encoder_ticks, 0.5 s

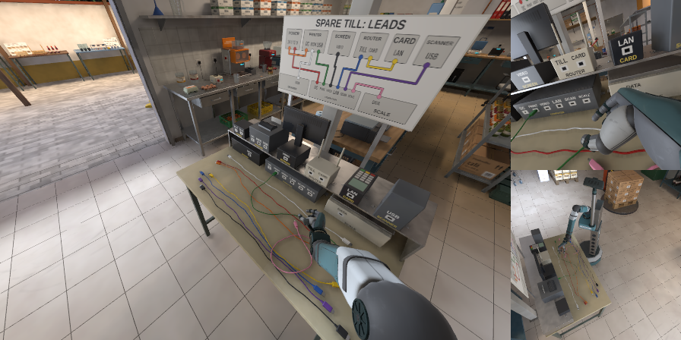R joints -77 50 99 -33 70, 179 699 90, -41 73 -54, 88 48 -2, 18, tips 15 24 124, 15 71 125, 6 43 74. Torso joints 657. Base. Head 89 42. Camera -58 257 766, 2 74 -67, 100 -2 0
1168,2620,3176,1669,2843,18,15,24,124,15,71,125,6,43,74,657,0,0,2048,3057,2526

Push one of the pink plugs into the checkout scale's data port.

1150,2655,3156,1781,2862,18,15,24,124,15,70,125,6,43,74,657,0,0,2048,3057,2526
